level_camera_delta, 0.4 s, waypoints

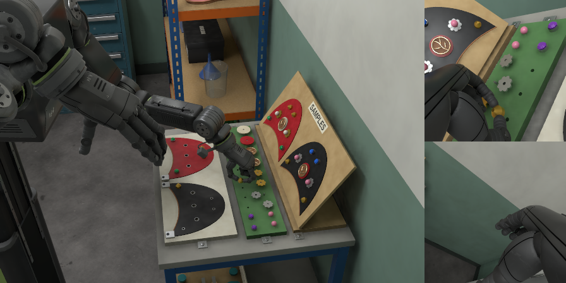R -127 377 489, 0 100 0, 100 0 -5, 81, tips 13 -10 103, 18 89 104, 3 90 105, -11 90 102, -24 88 86. L 63 894 997, 0 100 0, -94 0 34, 5, tips 14 -25 91, 15 -49 92, 6 -36 59, -9 -34 53, -18 -33 48. Base. Camera 923, -1 60 80, 100 2 0

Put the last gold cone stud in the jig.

R500500500 L384487388500528501497t500498499i500502499m500500500r500500500l500500501 B500500500
